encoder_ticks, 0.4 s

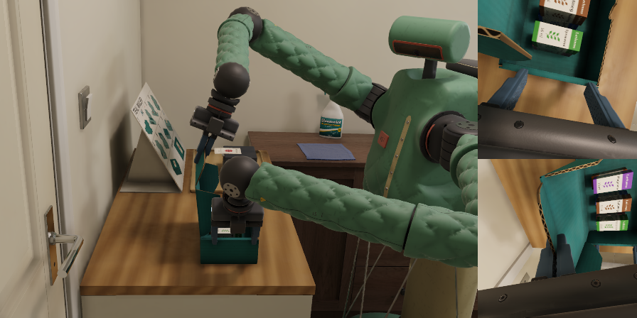R joints 120 12 -108 95 -83 69 1, 788 160 217, 37 7 -93, -92 19 -35, 2. L joints 86 63 -83 105 111 -81 -60, 735 314 74, -9 -42 -90, -98 20 0, 80. Torso joints 541. Camera 1033 1337 647, -27 -90 -33, -96 27 4
3415,2187,819,3124,1109,2837,2059,2,3032,2760,1109,3242,3314,1123,1364,80,541

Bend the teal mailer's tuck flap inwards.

3471,2160,746,3199,911,2795,2202,0,3028,2760,1104,3244,3302,1126,1364,80,539
